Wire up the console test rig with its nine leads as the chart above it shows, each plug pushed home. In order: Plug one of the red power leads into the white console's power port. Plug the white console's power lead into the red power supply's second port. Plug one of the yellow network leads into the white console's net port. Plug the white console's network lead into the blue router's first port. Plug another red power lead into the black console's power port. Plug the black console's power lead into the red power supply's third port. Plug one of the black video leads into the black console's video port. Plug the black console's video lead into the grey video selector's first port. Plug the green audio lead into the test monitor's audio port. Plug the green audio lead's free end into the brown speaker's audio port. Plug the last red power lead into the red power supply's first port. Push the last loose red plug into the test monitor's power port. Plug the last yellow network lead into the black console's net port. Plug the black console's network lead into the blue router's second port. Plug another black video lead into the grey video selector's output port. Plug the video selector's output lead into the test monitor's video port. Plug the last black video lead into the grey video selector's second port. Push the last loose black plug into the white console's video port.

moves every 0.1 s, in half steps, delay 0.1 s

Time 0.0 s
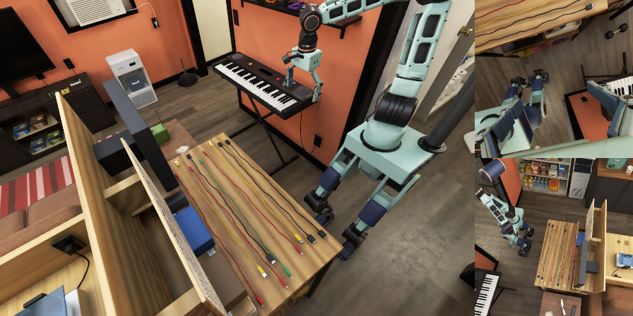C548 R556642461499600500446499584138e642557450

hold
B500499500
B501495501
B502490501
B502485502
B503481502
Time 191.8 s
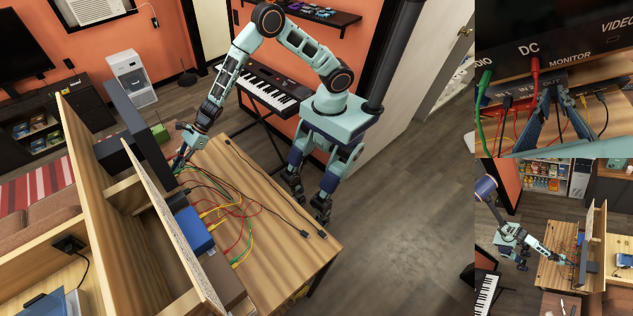C548 R421675401437564456442499582019e520567454

R500500500
R500500500
hold
hold
R500500500500500500510
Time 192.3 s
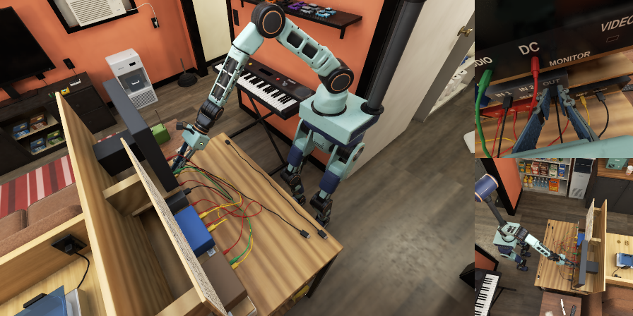C548 R421675401437564456442499582019e521567453

hold
hold
hold
R510490506
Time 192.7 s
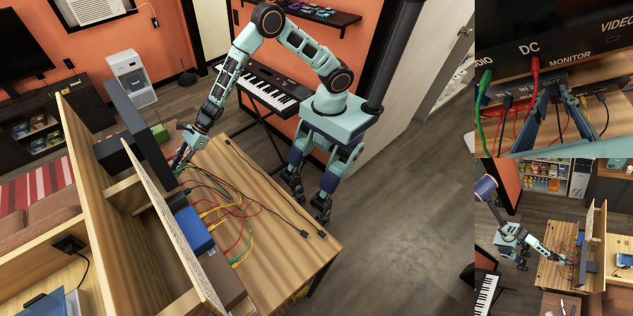C548 R421675401437564456442499582029e521567453

R522474513e524474506
R541462525500496500500e536462522
R561462538500490500500
R576476549500482500500
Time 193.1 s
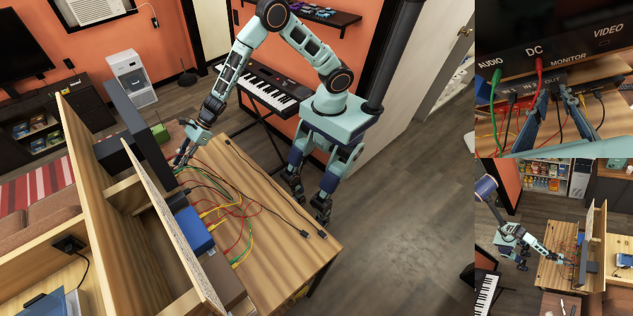C548 R426670404437563455442499581029e526561455

R584498549500472498500
R588516548500466498500
R590522548500464498500
R594520540500464498500
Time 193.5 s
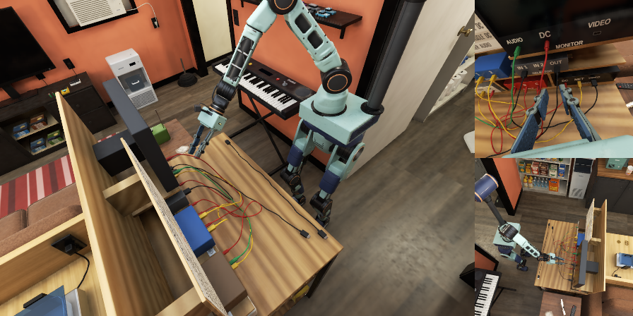C548 R443669415446564445428499569029e533555468

R595518528500462498500
R593518508500460498500
R590516488501460498500
R586512464501462498500
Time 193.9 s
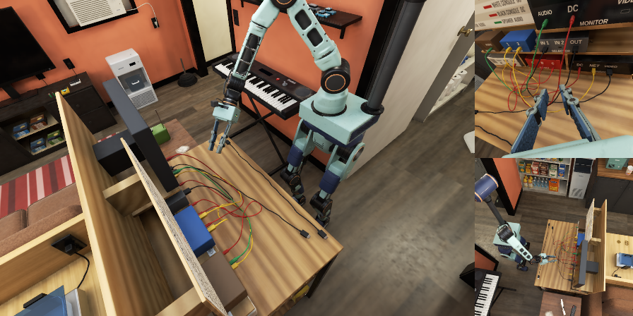C548 R463672422463564433412499547029e536554475

R585510444500462498500
R577510429500462500500
R572508424500464500500
R571506419500466500500
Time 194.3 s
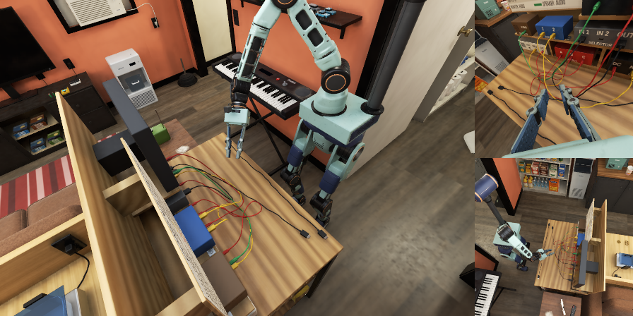C548 R482675411483565425402499521029e536554473

R571506419500466498500
R571506419500466498500
R567506422500468500500
R569506421500466500500e484510469
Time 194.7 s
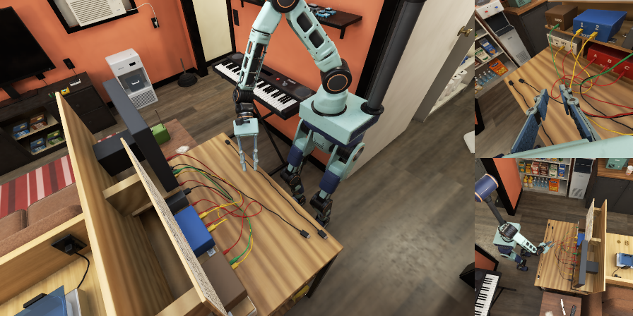C548 R497676394503565424400499495029e534554466

R569506421500466500500
R569506419500466500500
R571508419500466500500
R569510421500468500500
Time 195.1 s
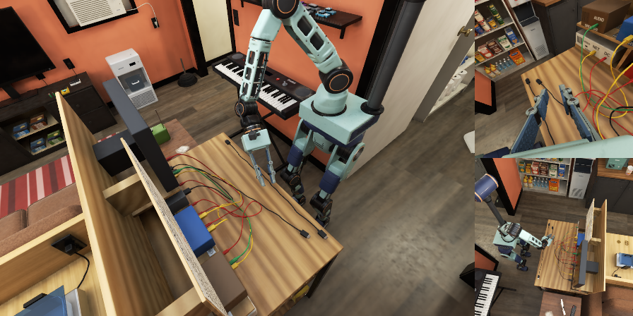C548 R513678376522565427405499470029e531557457

R566518424500468500500
R562530425500466500500e467540442
R557548430500466500500e460556438
R545566441500470500500
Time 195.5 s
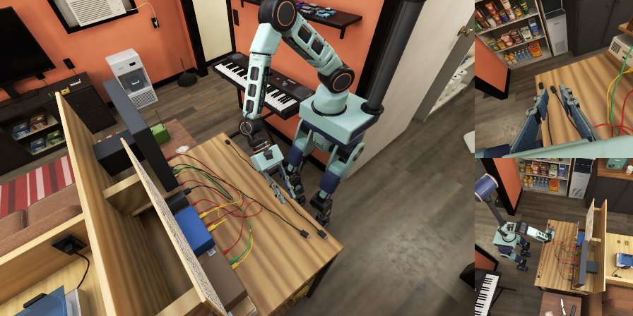C548 R528682359541565436416500446029e526563444

R532584455500474500500
R521586468498478500500
R513576478498484500500
R509558485500488502500
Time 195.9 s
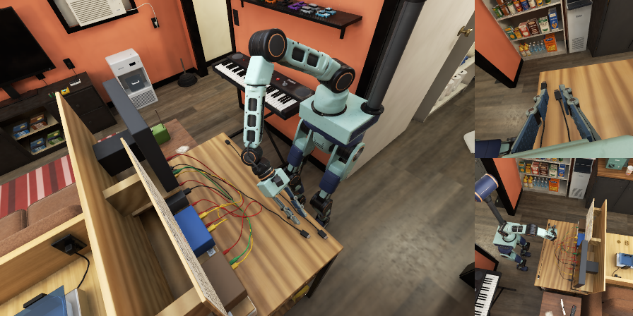C548 R536699349554565446429500429029e517580430

R507542488500492502500e489538480
R502526493500496502500
hold
hold
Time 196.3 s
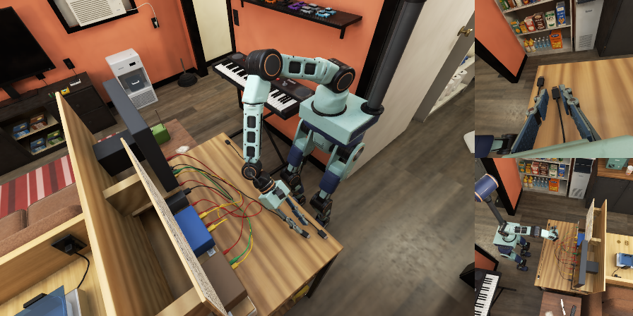C548 R538709346557565450434500425029e515589424

hold
R505510495500500500500
R510522491500498500500
R510528491
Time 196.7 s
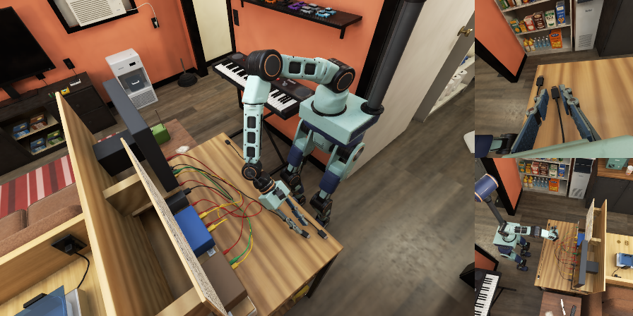C548 R538710346557565450434499425029e514590424

R505526495
R502522500
R500516500
hold
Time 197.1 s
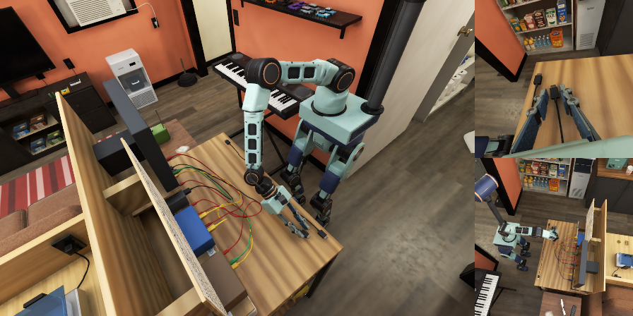C548 R540716345558565450435500424029e513594422

hold
R500500500500500500490
R500500500500500500471
hold
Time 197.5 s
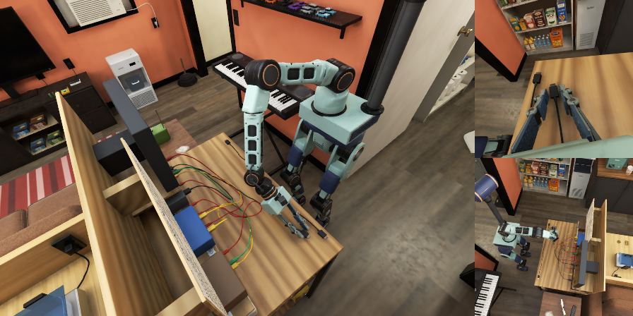C548 R540717345558565450435500424029e513595421

hold
hold
hold
hold
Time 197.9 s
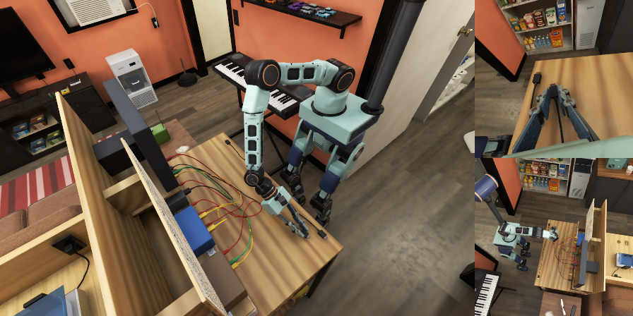C548 R540717345557565450435499424019e513595421

hold
R497476505500504500500
R492448510500510500500
R484422518500518500500e512430549
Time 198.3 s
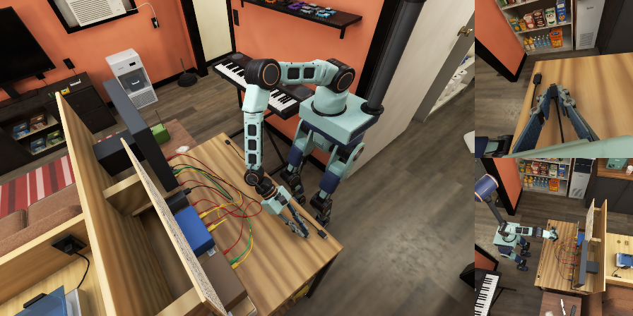C548 R540715345557565450434500425019e513593422

R477408522500524498500e520418563
R474402527500526498500e530414565
R472404530500528498500
R464410536500530498500
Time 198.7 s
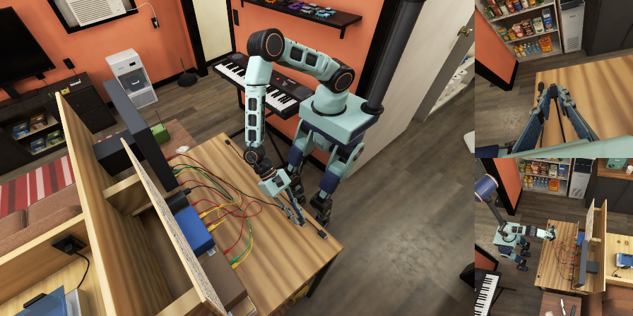C548 R535696350547565441422499437019e518576435

R455420542500530498500
R443432551500532498500
R434446560500532500500
R427460563498530500500e533466551
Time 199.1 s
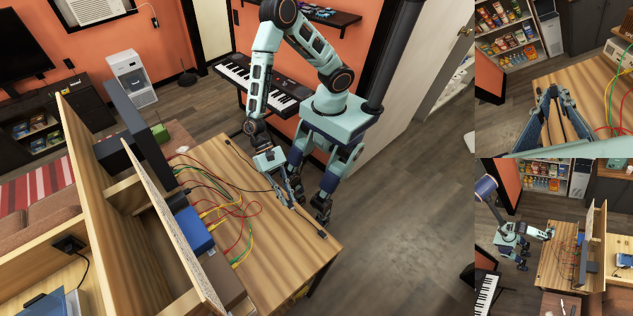C548 R525678359532565431409500458019e529559448

R424472566498530500500e524478548
R422478569500530498500e522482540
R422478569500530498500
R422478567500530500500
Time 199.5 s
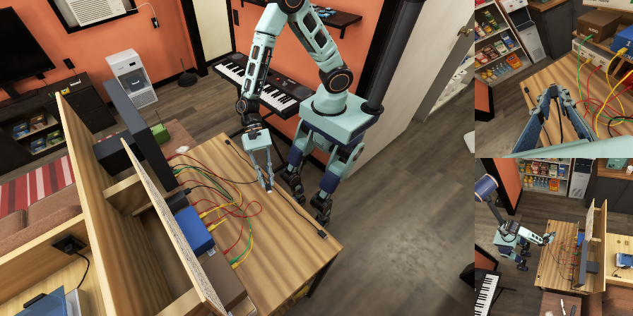C548 R508670374514564425402500481019e536553458

R422480569500530502500
R422480569500530500500
R420478569500530500500
R420478569500532500500
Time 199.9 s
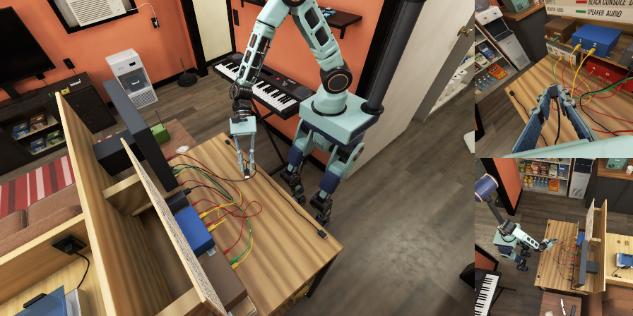C548 R491665388497564423400500503019e540550464

R422480569500532500500
R422478569500530502500e509496520
R421478571500530502500
R423478571500530500500
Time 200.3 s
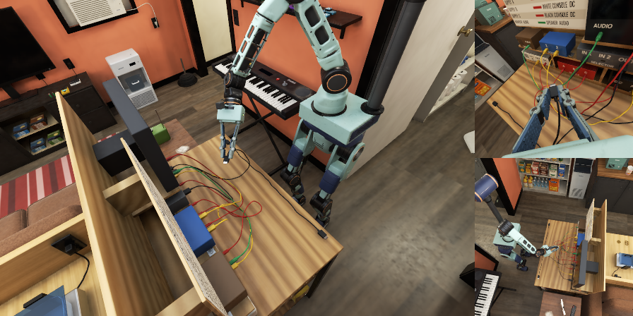C548 R473660403479564426404500527019e543549468

R422478569500530500500
R420478569500532500500
R420478567500532500500
R419480563500530502500
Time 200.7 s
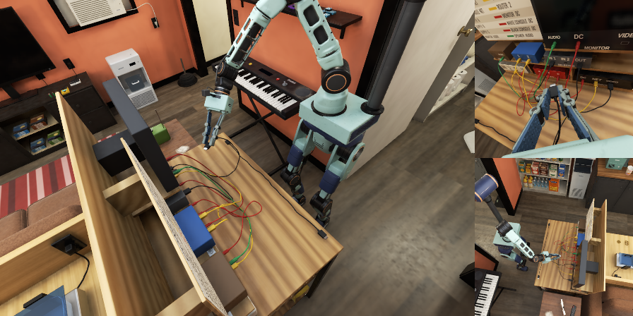C548 R455655419463564433412500548019e543549470

R416480560502532501500
R412478553502532500500
R410480543500530502500e478514501
R403492518500528502500e467522498
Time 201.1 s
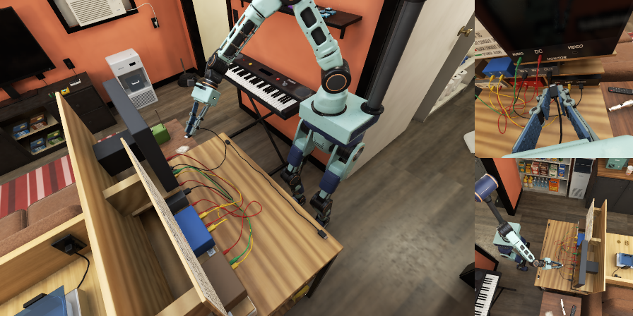C548 R436651432449565443426500567019e540550470

R403502493499526502500
R417510471500520502500
R438514466500514502500
R457510469499508502500
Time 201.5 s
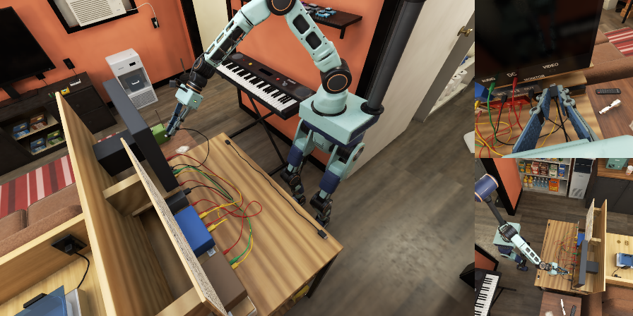C548 R416651431440564453439500579019e531556467

R472508478499504502500
R487504489500502502500
hold
R501500498
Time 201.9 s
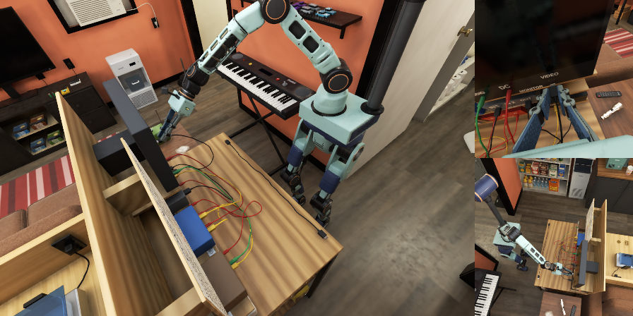C548 R409652427437564456442500582019e527560464

hold
hold
R495500495
R490500492501500498500
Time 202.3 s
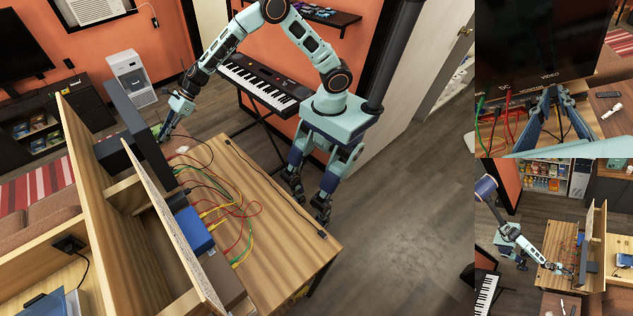C548 R409652426437563456442499582019e527560464

R490502492
R492500494
R493500498
R493500496
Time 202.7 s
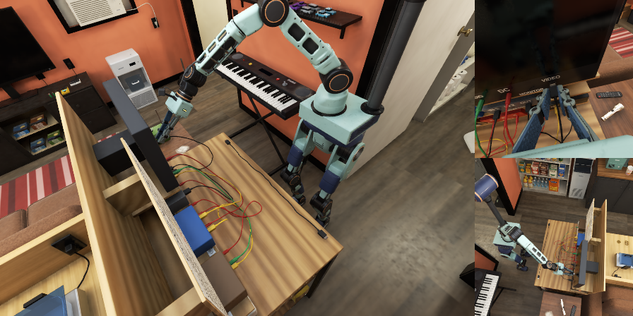C548 R407653425437564456442500582019e526561462

R492500494
R490500492
hold
hold
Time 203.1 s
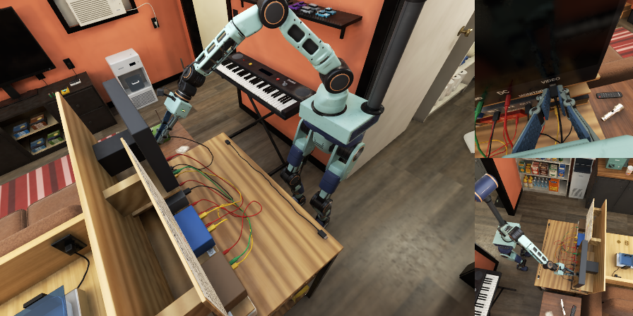C548 R406652424438565456442500582019e525562461

hold
hold
R490500492
R485500489
R482498486
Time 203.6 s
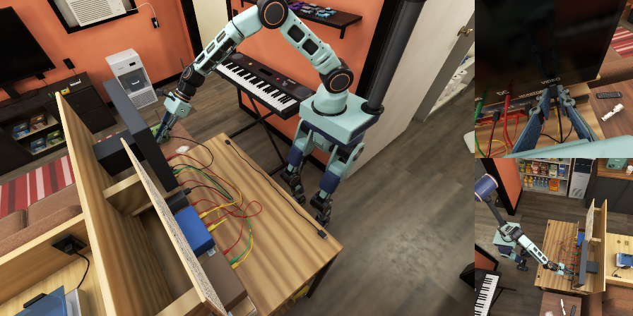C548 R406652424438565456442500582019e525562460

R478498485
R480500484
R485498489
R490500492
